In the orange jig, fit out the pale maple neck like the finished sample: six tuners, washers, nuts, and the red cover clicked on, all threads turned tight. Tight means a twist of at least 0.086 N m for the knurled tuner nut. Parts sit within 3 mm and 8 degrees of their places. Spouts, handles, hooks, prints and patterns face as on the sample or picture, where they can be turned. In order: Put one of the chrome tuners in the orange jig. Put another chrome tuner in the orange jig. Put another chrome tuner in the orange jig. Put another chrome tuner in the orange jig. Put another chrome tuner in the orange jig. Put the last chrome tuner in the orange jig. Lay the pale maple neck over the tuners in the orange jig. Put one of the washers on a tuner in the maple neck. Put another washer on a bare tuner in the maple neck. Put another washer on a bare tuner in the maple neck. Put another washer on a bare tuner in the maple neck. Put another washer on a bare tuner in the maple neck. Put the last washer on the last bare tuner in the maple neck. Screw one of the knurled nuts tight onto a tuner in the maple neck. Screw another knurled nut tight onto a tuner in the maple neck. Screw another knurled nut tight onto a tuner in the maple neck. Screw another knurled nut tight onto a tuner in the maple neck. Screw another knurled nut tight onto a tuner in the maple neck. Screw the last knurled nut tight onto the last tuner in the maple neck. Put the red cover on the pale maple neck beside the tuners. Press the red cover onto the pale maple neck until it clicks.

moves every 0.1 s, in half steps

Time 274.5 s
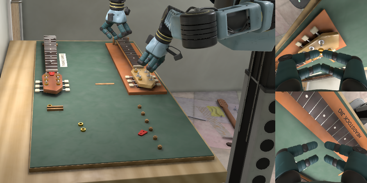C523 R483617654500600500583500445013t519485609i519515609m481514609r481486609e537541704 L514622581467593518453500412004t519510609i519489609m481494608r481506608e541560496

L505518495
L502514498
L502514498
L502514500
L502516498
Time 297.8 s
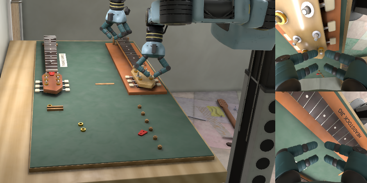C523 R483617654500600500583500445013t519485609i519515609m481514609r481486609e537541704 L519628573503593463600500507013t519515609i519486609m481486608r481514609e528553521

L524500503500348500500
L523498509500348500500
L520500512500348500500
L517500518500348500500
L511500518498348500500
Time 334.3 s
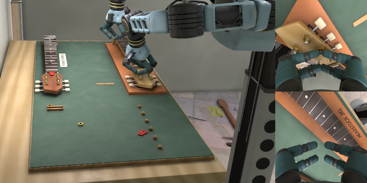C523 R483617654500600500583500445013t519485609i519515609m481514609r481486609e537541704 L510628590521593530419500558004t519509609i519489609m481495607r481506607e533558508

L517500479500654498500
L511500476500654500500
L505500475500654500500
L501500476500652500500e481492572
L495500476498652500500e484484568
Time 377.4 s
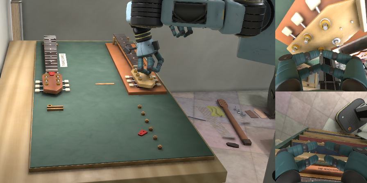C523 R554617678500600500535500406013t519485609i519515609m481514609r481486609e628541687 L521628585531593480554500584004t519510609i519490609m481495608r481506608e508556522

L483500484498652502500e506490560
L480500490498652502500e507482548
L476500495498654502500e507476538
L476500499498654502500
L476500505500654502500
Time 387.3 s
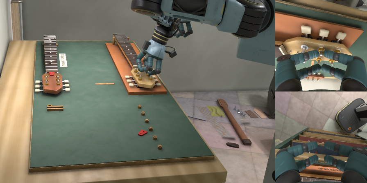C523 R554617678500600500535500406013t519485609i519515609m481514609r481486609e628542687 L511628586465593486537500407009t519513609i519487608m481491607r481509607e509547526

Li500496501
Li500496501r500501500
hold
Li500497502
Li500497502
hold
Li500497502
hold
L500498498i500497502
L495490495504492501500
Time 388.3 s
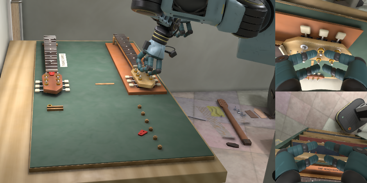C523 R554617678500600500535500406013t519485609i519515609m481514609r481486609e628542687 L512628585465593487537501407014t519514609i519483609m481490607r481510607e509547526

L490480488508482502500t500502500i500495502m500495501r500504501
L482474478516466503500i500498501m500494502r500505502
L474474466524452503500i500501499r500505502
L462476454532432502500i500503498m500497501e501492425
L456480446540418504500i500503499m500498501r500502501e504500409
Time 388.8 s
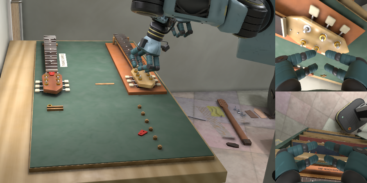C523 R554617678500600500535500406013t519485609i519515609m481514609r481486609e628542687 L506623580467594490564515424017t519516609i519482609m481485608r481515608e509546517

L449484441544404503500e510506402
L449488439547396501500
L447492440547392499500t500501500
L448494443546390497500
L448496447546390495500
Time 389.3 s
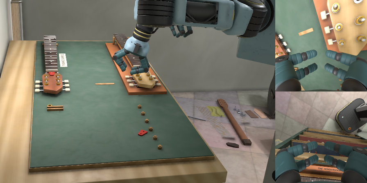C523 R554617678500600500535500406013t519485609i519515609m481514609r481486609e628542687 L495621568472596499596528497017t519517609i519484609m481484609r481516609e512549496

L447498448544390493500
L448498453543390490500
L448500455543390488500
L445500458541388488500e525508456
L443500460540388486500e522504464
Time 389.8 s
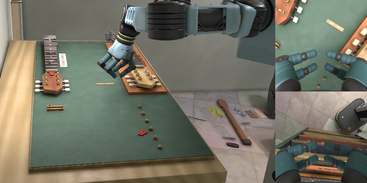C523 R554617678500600500535500406013t519485609i519515609m481514609r481486609e628542687 L484622559477597509567510574017t519517609i519484609m481484609r481516609e518553483

L440500463538388483500
L440500465537390479500
L437500467537390477500
L434500464535390477500
L429500465534388474500
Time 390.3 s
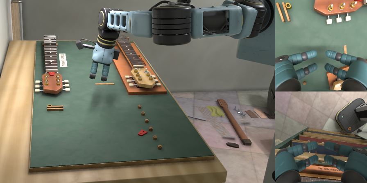C523 R554617678500600500535500406013t519485609i519515609m481514609r481486609e628542687 L470622552482597518492480598017t519517609i519484609m481484609r481516609e521554478

L428502465532388472500
L426504465533390470500
L424506462531390468500e487502516
L420506461530390465500e483500525
L419510459528392463500
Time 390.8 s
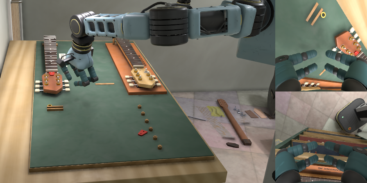C523 R554617678500600500535500406013t519485609i519515609m481514609r481486609e628542687 L454623544487595527420474554017t519517609i519484609m481484609r481516609e520555480

L417514457526394462500
L421518455524400464500
L431522459521412467500
L442526464516426473500
L458532473513446478500
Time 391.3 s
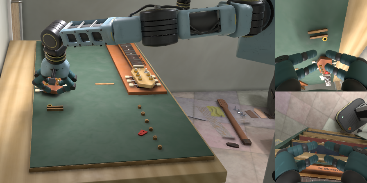C523 R554617678500600500535500406013t519485609i519515609m481514609r481486609e628542687 L439628536491593535401494489017t519517609i519484609m481484609r481516609e515558489

L471532482507462485500
L486524489504478493500
L495512495
hold
L504498501500500500500
L504498501
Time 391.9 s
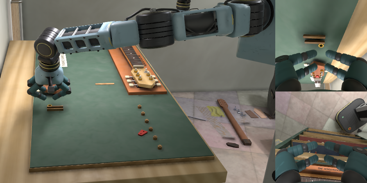C523 R554617678500600500535500406013t519485609i519515609m481514609r481486609e628542687 L436632534491593537403500476017t519517609i519484609m481484609r481516609e513562494

hold
hold
hold
hold
hold
L504496501
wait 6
L503504507500502500500
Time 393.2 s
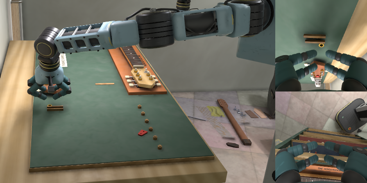C523 R554617678500600500535500406013t519485609i519515609m481514609r481486609e628542687 L436632534491593537403500477017t519517609i519484609m481484609r481516609e513562494

L502510513500504500500
L502516513
L501520506
L502522502
L502522498
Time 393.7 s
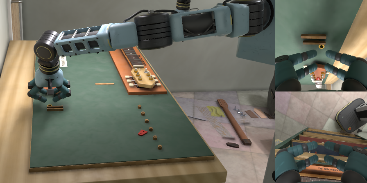C523 R554617678500600500535500406013t519485609i519515609m481514609r481486609e628542687 L435635536492593537402500478017t519517609i519484609m481484609r481516609e512564497

L504518499
L504514501
hold
L502502500
hold
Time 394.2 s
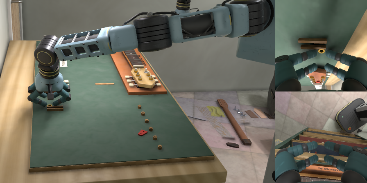C523 R554617678500600500535500406013t519485609i519515609m481514609r481486609e628542687 L435638536492593537402500478017t519517609i519484609m481484609r481516609e512565499

Lt500495500i500505500m500505500r500495500
hold
Lt500495500i500505500m500505500r500495500
Lt500495500i500505500m500505500r500495500
Lt500501500i500501500m500505500r500495500
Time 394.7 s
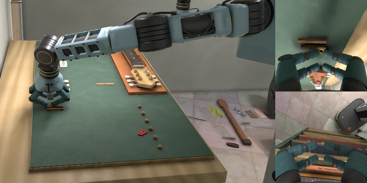C523 R554617678500600500535500406013t519485609i519515609m481514609r481486609e628542687 L435638536492593537402500478006t519511609i519489610m481490609r481510609e512565499

Li500499500m500505500r500495500
Lm500505500r500495500
Lt500497499i500503498m500501498r500499498
Li500505498m500501498
Li500504498
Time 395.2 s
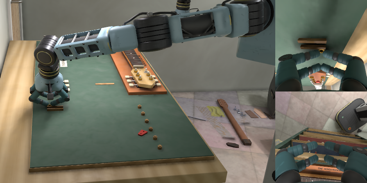C523 R554617678500600500535500406013t519485609i519515609m481514609r481486609e628542687 L435638536492593537402500478005t519511608i519490609m481493608r481507608e512565499

Li500503498r500499498
Lt500498499i500504498m500502498r500498499
Li500503498m500501499
hold
Lt500497499i500504498m500502499r500498499
L504494501t500497498i500505497m500503498r500497498
L507482504t500496498
L516468511500498500500t500497498
L530452522500496500500t500498499i500503498m500501499r500499499
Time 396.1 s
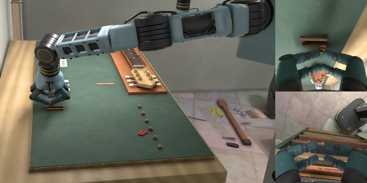C523 R554617678500600500535500406013t519485609i519515609m481514609r481486609e628542687 L436636537492593537402500478004t519510608i519490609m481494608r481506607e512564497

L549444539500490500500
L570442555498486500500
L588446571498484500500
L599450583498482500500i500504497m500502499r500498499e519466459
Re496500499 L606458591500480498500t500497498m500503498e513470474
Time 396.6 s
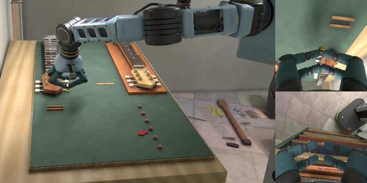C523 R554617678500600500535500406013t519485609i519515609m481514609r481486609e628542687 L449625548488593534405499469004t519510608i519490609m481493608r481507607e517556485

L610464594500478498500i500505496r500497498
L612472594500478498500i500506496m500504498r500496498
L614478594500478498500m500504497r500496497
L614482594500478498500t500496497
L614486594502478498500
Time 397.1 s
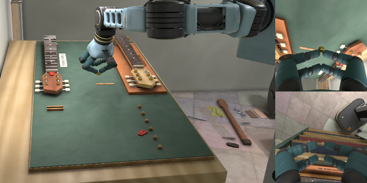C523 R554617678500600500535500406013t519485609i519515609m481514609r481486609e628542687 L472619568482593531411499453004t519510608i519490609m481494607r481506607e517552484

L614490594502478498500e476484550
L614494594502478500500e471484563
L612496594502478500500e470480580
L612498592502480500500e470488588
L603502584502480498500e474494597
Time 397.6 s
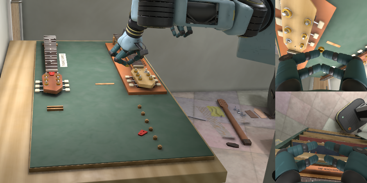C523 R554617678500600500535500406013t519485609i519515609m481514609r481486609e628542687 L495618588477593529420499440004t519510608i519490609m481494607r481506607e512549497

L595504576502482498500e479498594
L577508563502484498500t500496498i500507495e485498583
L560512547502488500500
L539510528
L522508515t500497498m500503498r500497498
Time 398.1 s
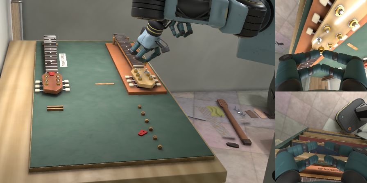C523 R554617678500600500535500406013t519485609i519515609m481514609r481486609e628542687 L510620601474593527427499432004t519510608i519490609m481494607r481506607e508548514

Lt500498499i500504497m500501499r500499499
L502500498m500501500r500499500
hold
Lr500499500
Lm500501499
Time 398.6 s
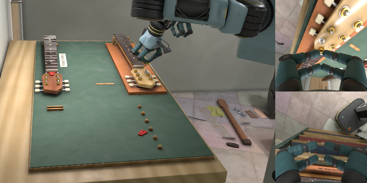C523 R554617678500600500535500406013t519485609i519515609m481514609r481486609e628542687 L511620601474593527427500432004t519510609i519490609m481493608r481507608e508549515

hold
hold
hold
hold
L498500498
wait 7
L503506496
L503514496
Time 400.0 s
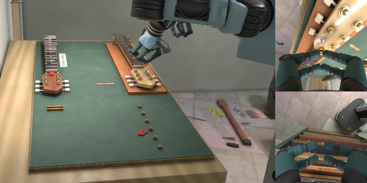C523 R554617678500600500535500406013t519485609i519515609m481514609r481486609e628542687 L511621601474593527427500432004t519510609i519490609m481493608r481507608e508549514

L501518496
L501518496
L501514496
L502514498
L502514498
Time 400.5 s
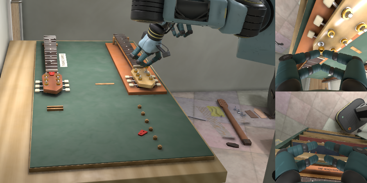C523 R554617678500600500535500406013t519485609i519515609m481514609r481486609e628542687 L511624601474593527427500432004t519510609i519490609m481493608r481507608e508551515

L502516498
L500516498
L500514498
L500510498
hold
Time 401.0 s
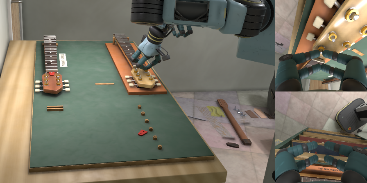C523 R554617678500600500535500406013t519485609i519515609m481514609r481486609e628542687 L511627601474593527427500432004t519510608i519490609m481493608r481507608e508552515

Lm500502499r500498499
Li500505498m500503498r500497498
Lt500497499
Lt500497498i500506497m500504497r500496497
L504502499502514500500t500495497i500508495m500506496r500494496
L508502502502542500500
L514502503500580498500e502492470
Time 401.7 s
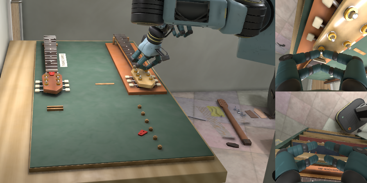C523 R554617678500600500535500406013t519485609i519515609m481514609r481486609e628542687 L511627601476593529422500437004t519510608i519491608m481494608r481506607e508552514

L520502504500614498500e504492472
L524502503500638500500
L527502499502648500500
L526502493504652501500
L525502489504652499500
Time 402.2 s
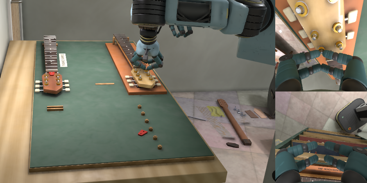C523 R555617678500600500535500406013t519485609i519515609m481514609r481486609e628542687 L516628602509593535403500525004t519510608i519491609m481494608r481506607e509552510

L522502484502654498500
L518502481502654498500
L515502477502654498500
L511502476503654496500
L506502473500654498500e504506582
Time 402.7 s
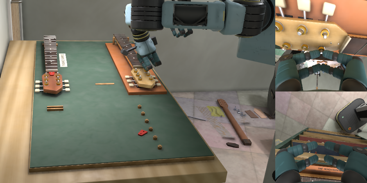C523 R554617678500600500535500406013t519485609i519515609m481514609r481486609e628542687 L520628598536593508478500598004t519510608i519491609m481494608r481506607e508557519

L499502473500654498500
L495502474500654500500
L488502477500654500500
L484500480498654500500
L481500484498654500500
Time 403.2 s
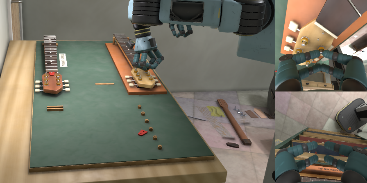C523 R554617678500600500535500406013t519485609i519515609m481514609r481486609e628541687 L518628592523593472577500564004t519510608i519491609m481494608r481506607e510557533

L478500489498654500500
L477500493498654500500e507478524
L478500500500654500500e504472511
L478500506500654502500
L480500510500654502500
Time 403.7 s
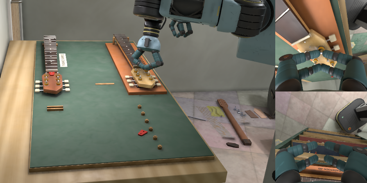C523 R555617678500600500535500406013t519485609i519515609m481514609r481486609e628542687 L512628592485593467592500460004t519510608i519490609m481494608r481506607e511552538

L483500515498654502500
L487500516498644502500
L493500517500624502500
L496500511500590500500t500497498i500504497m500503498r500497498
L499500506500552500500t500500499i500501500m500499500r500499500
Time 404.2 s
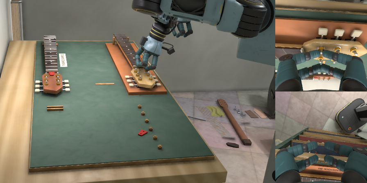C523 R555617678500600500535500406013t519485609i519515609m481514609r481486609e628542687 L509628596463593493519501402004t519510608i519490609m481494608r481506608e510548531

Lt500502500i500498500m500498500r500502500
Lt500505500i500495500m500496500r500504500
Lr500504500
Lt500502500i500497500m500495500r500506500
hold
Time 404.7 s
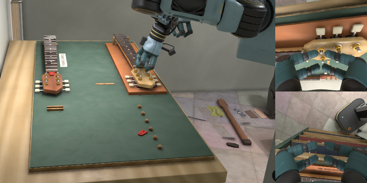C523 R554617678500600500535500406013t519485609i519515609m481514609r481486609e628542687 L509628596463593497509500400012t519515608i519486609m481489608r481510608e509547530

Lt500500501m500496501r500504501
hold
hold
L504498493500470500500
L506498489500438500500
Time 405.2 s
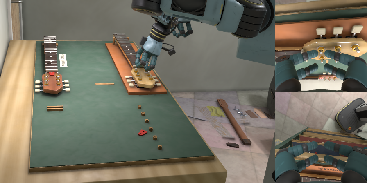C523 R554617678500600500535500406013t519485609i519515609m481514609r481486609e628542687 L509628596463593494517500401013t519515609i519486609m481486609r481514609e509548530

L509498484500398500500
L512496482500372500500
L516496481500356500500e509520538
L520496484500352500500
L523498486500350500500
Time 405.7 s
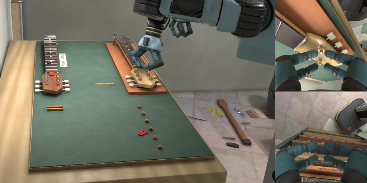C523 R554617678500600500535500406013t519485609i519515609m481514609r481486609e628542687 L512627592484593467590500456013t519515609i519486609m481486609r481514609e511551538

L524498491500348500500
L525498497498348500500
L524500501498348500500
L521500506500350500500
L518500510500350500500e490512451
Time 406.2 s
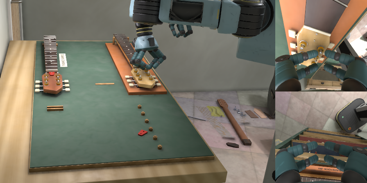C523 R554617678500600500535500406013t519485609i519515609m481514609r481486609e628542687 L518627593522593470580500560013t519515609i519486609m481486609r481514609e510557535

L515498515500348500500e489506443
L513498517500348498500e489502433
Re496498499 L506498520500348498500
L502498521500348498500
L496498520500348498500
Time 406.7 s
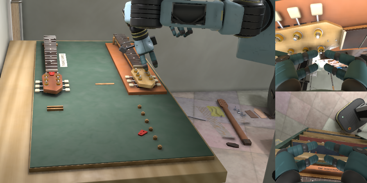C523 R554617678500600500535500406013t519485609i519515609m481514609r481486609e628542687 L520627598537593507483500598013t519515609i519486609m481486609r481514609e508556522

L492500519500348500500
L488498518500348500500
L485498515500348498500
L484498509502348498500
L481500504502348498500
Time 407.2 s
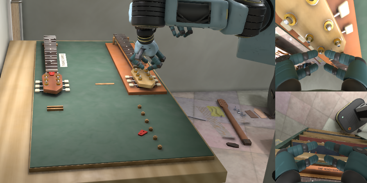C523 R554617678500600500535500406013t519485609i519515609m481514609r481486609e628541687 L516627602511593535404500529013t519515609i519486609m481486609r481514609e509553510

L480500500502348498500
L480502498502350498500
L481502494502366500500
L485502493502390500500t500495500i500505500m500505500r500495500e496502538
L491500494502428500500e498502530
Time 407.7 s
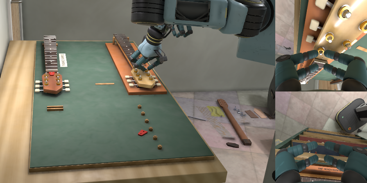C523 R554617678500600500535500406013t519485609i519515609m481514609r481486609e628541687 L511628601477593530421500439008t519512609i519488609m481488609r481512609e508552513

Lt500495500i500505500m500505500r500495500
Lt500495500i500499500m500505500r500495500
Lt500500499i500499500m500505500r500495500
Lt500499499i500501500m500503500r500497500
Lt500498498i500504498m500502498r500498498
Lt500495497i500508496m500505495r500495495
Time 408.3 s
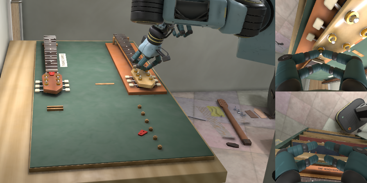C523 R554617678500600500535500406013t519485609i519515609m481514609r481486609e628541687 L511628601474593528427501431004t519510609i519489609m481493609r481506609e508551515

Lt500494496i500509494m500506494r500493494
Lr500494495
Li500508496m500504497r500496497
Lt500495497i500507496r500497498
Li500508495r500496497
Lt500494496m500505496r500495496
Lt500493496i500509494
L504500501500516500500
L507500504500544500500
L513500505500580500500
L517500506500614500500
